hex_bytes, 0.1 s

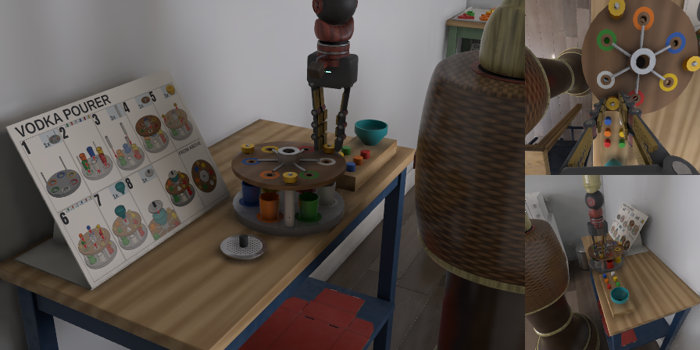R 136 491 1271, 0 100 -1, -90 0 44, 26. Camera 1448, 0 41 91, 100 1 0

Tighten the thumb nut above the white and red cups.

7FF80080080880893CDFB
